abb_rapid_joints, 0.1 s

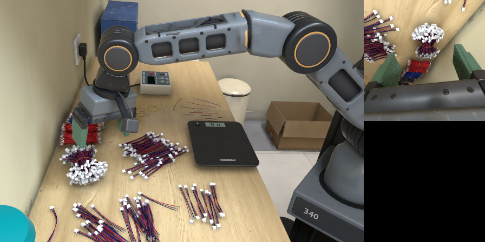R joints 44 44 58 -5 67 56, 494 -438 144, 9 -19 -98, 98 -13 12, 94. Torso joints 342. Camera 848 30 523, -69 -51 -51, -63 77 8
MoveAbsJ [44.0,43.6,57.8,-4.7,67.2,55.8], vmax, fine, tool0;
g_MoveTo 94.0;
Set_torso [342.4];

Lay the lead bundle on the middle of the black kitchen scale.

MoveAbsJ [43.9,49.2,51.8,-5.6,66.9,64.3], vmax, fine, tool0;
